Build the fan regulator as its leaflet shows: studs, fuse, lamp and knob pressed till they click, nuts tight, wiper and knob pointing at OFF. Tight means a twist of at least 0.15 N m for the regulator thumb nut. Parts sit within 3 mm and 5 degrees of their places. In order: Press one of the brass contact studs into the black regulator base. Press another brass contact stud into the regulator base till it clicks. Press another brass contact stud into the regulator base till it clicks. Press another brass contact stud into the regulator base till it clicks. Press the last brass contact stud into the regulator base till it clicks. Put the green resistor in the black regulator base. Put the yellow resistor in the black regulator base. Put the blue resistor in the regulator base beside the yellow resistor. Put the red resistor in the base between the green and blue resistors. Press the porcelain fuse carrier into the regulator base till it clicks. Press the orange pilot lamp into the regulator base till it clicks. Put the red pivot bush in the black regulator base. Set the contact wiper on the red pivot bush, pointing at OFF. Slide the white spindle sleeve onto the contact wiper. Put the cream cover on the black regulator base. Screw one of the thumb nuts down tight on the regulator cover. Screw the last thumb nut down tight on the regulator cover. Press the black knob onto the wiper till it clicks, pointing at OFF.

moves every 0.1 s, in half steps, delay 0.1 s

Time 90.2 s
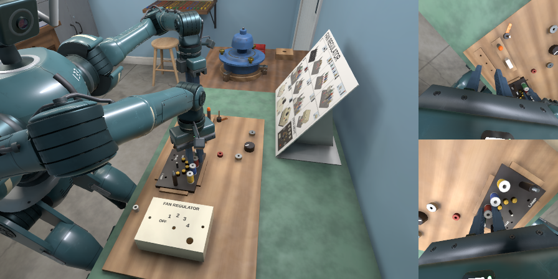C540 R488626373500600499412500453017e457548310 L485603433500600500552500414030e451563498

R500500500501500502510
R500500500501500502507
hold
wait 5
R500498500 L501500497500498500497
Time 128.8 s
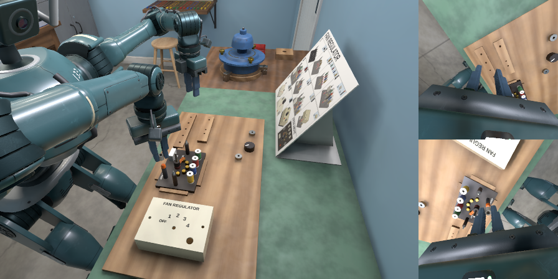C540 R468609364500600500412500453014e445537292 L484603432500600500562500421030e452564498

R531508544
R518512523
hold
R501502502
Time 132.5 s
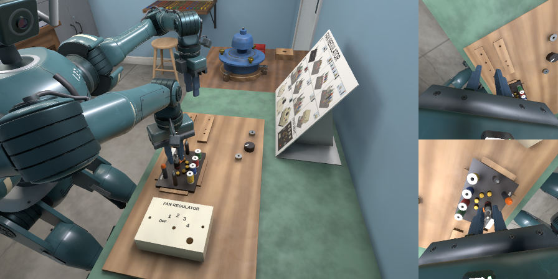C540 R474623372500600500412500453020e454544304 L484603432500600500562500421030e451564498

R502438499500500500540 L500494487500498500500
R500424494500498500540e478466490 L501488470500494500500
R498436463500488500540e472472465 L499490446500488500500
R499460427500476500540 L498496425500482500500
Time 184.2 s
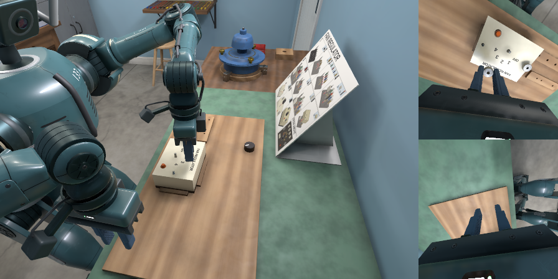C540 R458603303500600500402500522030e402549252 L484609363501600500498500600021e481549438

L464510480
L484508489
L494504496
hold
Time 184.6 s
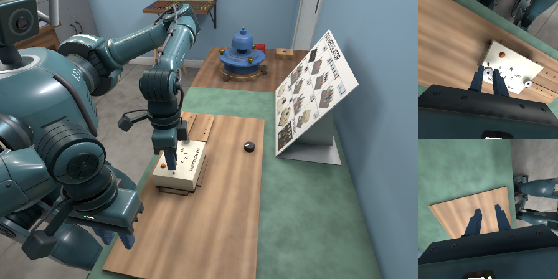C540 R458603303500600500402500522030e402549252 L475611358500600500498500600021e481548432

hold
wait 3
L501508502
L501518504
L501524502
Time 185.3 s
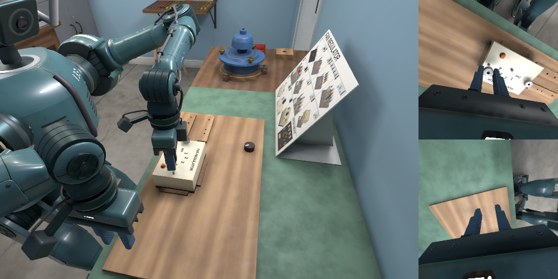C540 R458603303500600500402500522030e402549252 L475611358500600500498500600021e481549433

L500522500
L500518500
L500514500
L500510500
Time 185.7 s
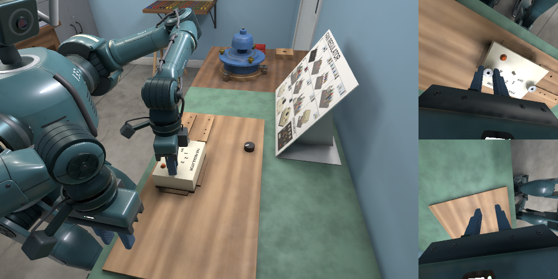C540 R458603303500600500402500522030e402549252 L475616358500600500498500600021e482551432

L501508502500508500500e499498498
L501504502500548500500e502506499
L501502502499592498500
L503502501499616498500
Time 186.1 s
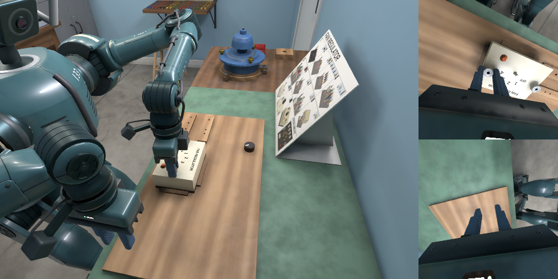C540 R458603303500600500402500522030e402549252 L475618358500600500513500599021e482552432

L501502502499620498500e505518503
L503502501499620498500
L503502503499620498500
L503502503499620498500e505518503
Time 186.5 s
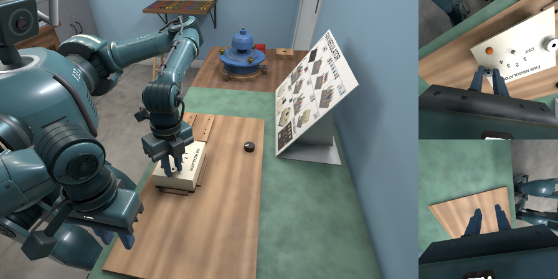C540 R457603303500600500402500522030e402549252 L475618358500600500584500555021e483557433

L503502503499620498500
L503502503499620496500
L503502503499620496500e503514501
L503502503501620496500
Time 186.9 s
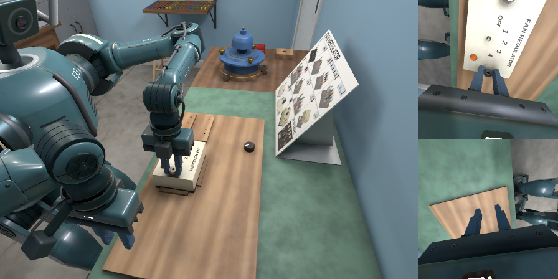C540 R458603303500600500402500522030e402548252 L475618358500600500595500470021e485561433

L503502503501620497500
L503502503499620498500
L505502503499620498500e501508504
L505502503499620496500
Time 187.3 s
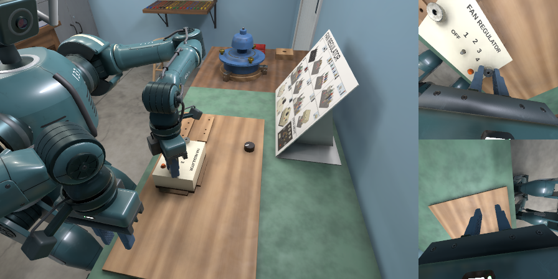C540 R458603303500600500402500522030e402549252 L475618358500600500537500407021e485564433

L505502503499620496500
L505502503499620498500
L505502503499620498500e501508504
L505502503499620498500
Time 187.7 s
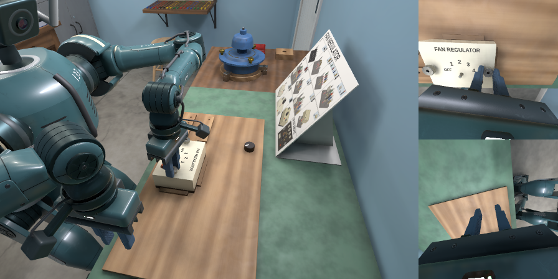C540 R457603303500600500402500522030e402549252 L475618358500600500451500413021e485567432

L505502503499612498500
L505502503499572498500
hold
hold
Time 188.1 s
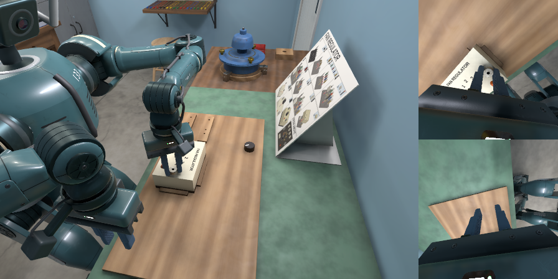C540 R457603303500600500402500522030e402549252 L475618358500600500405500469021e486569432

hold
L500500500500500500500
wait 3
L503500501500450500510
L503502501500400500507
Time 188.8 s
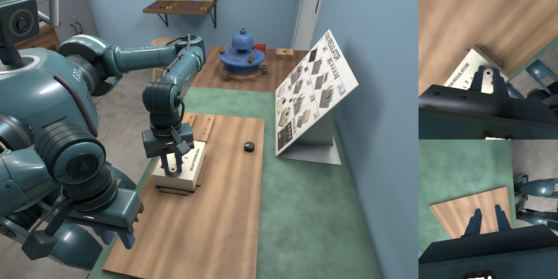C540 R458603303500600500402500522030e402549252 L475618358500600500404500471021e486569432

L503502501503378501500e499486503
L503500501503378501500
L500498500501378502500
L500500500501378502500e498488501
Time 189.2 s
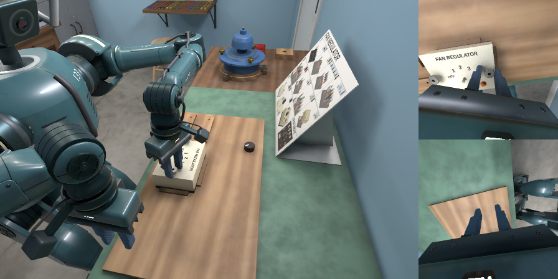C540 R458603303500600500402500522030e402549252 L475618358500600501445501417028e485567433

L500500500501378502500
L499500498501380502500
L500500500501380502500e497484499
L500500500503378501500
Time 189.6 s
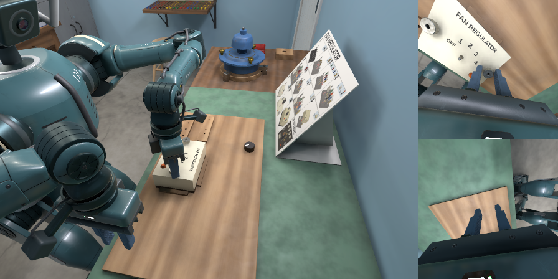C540 R458603303500600500402500522030e402549252 L475618358500600500531500405028e485565433

L500500500503378501500
L500500500501378502500e496480499
L500500500501378502500
L500498500501378502500
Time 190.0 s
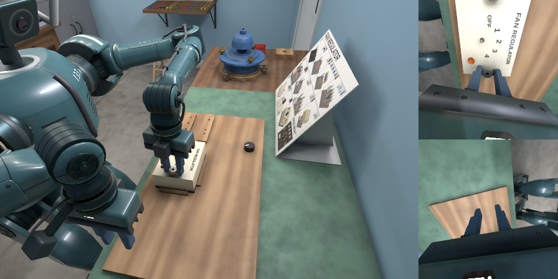C540 R458603303500600500402500522030e402549252 L475618358500600500593500464028e484561433

L500500500501380502500
L500500500501380502500e496480499
L500500500501378502500
L500500500503378501500
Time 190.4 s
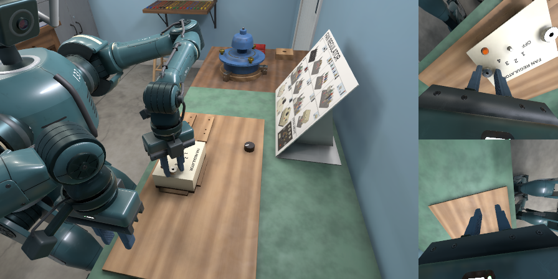C540 R458603303500600500402500522030e402549252 L475618358500600500580500560028e484557433

L498500501501378502500e492476496
L500500500501378502500
L500500500501380502500
L499500498501380502500e490474495
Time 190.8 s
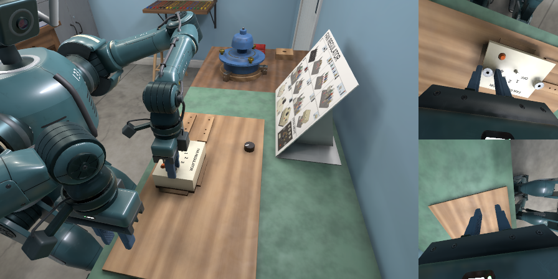C540 R458603303500600500402500522030e402549252 L475618358500600500513500599028e482552432

L499500498501378502500
L498500501501394502489
L501500502500478500500
L500498500499568498500e504512501
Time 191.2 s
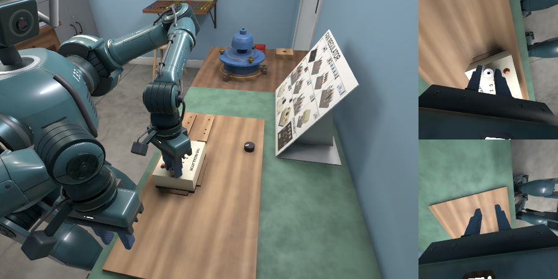C540 R458603303500600500402500522030e402549252 L475618358500600500426500567028e480548432

L500500500499612498500
L500500500499622498500
L500500500499622498500e508520504
L501500502499620498500
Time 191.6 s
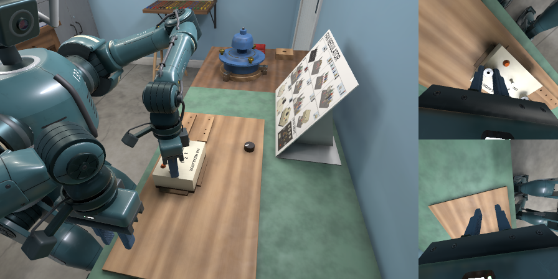C540 R458603303500600500402500522030e402549252 L475618358500600500472500596021e482552432

L501500502499622498500
L501500502499622498500e505518503
L501500502499622498500
L501500504499620498500
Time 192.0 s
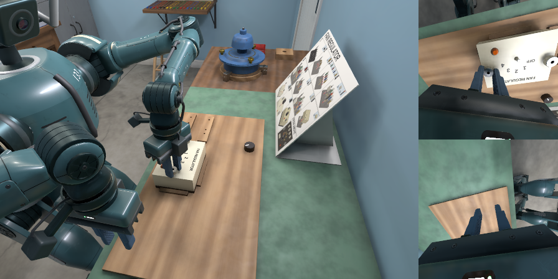C540 R458603303500600500402500522030e402549252 L475618358500600500567500574021e483556433

L501500504499620498500
L501500504499622498500e503512503
L503500503501622497500
L504500505501622497500
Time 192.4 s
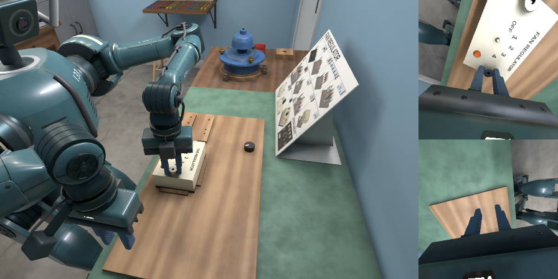C540 R458603303500600500402500522030e402549252 L475618358500600499600500494021e484560433

L504500505499620496500
L504500505499620496500e501510504
L505500503499622496500
L505500503501622496500
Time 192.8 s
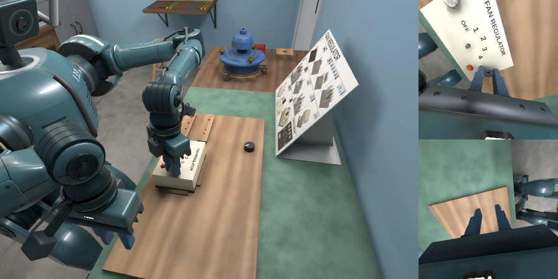C540 R458603303500600500402500522030e402549252 L475618358500600500567500425021e485564433

L505500503499620496500e502512499
L505500503499620496500
L505500503499622496500
L505500503499622498500e501508504
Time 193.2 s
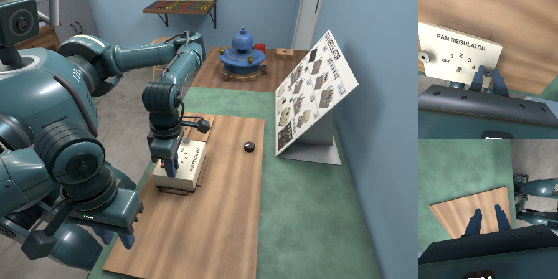C540 R458603303500600500402500522030e402549252 L475618358500600500472500404021e485567433

L505500503499620498500
L504500501499612498500
L504500501497572499500
hold
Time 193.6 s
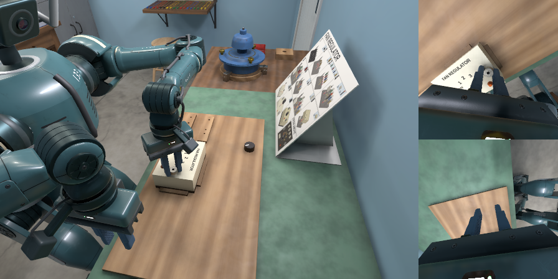C540 R457603303500600500402500522030e402549252 L475618358500600501408500460021e486569432

L504500501499504498500
hold
L500500500500500500500
hold
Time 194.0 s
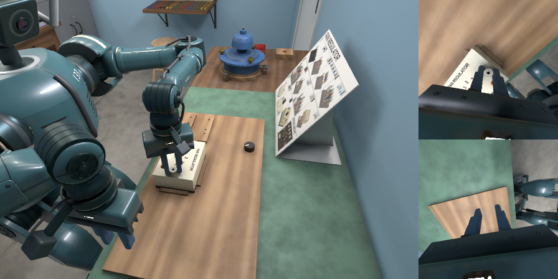C540 R458603303500600500402500522030e402549252 L475618358500600500404500472021e486570432

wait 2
L503500501500448500510
L504500501500398500507
L504500501501380502500e499488503
L500500500501380502500
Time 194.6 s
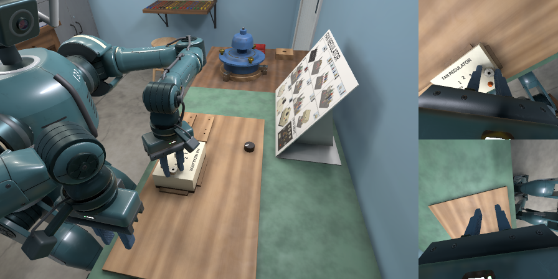C540 R458603303500600500402500522030e402549252 L475618358500600500420500439030e486570433

L500498500503378501500
L500500500501378502500e498484501
L500500500501378502500
L498500501501378502500
